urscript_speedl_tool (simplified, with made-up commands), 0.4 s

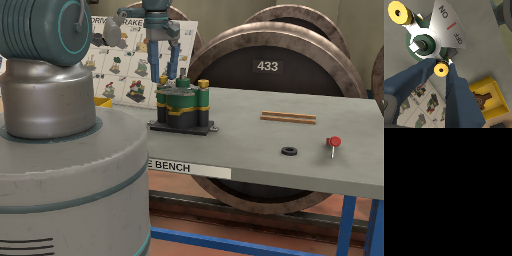R -91 261 1143, 1 100 -1, -91 0 -41, 28. Camera 1251, 0 33 94, 100 -1 0

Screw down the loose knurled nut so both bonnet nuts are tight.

speedl(in_tool([-0.027, -0.012, 0.000, 0.00, 0.00, 2.19]), a=5)
rq_move(209)
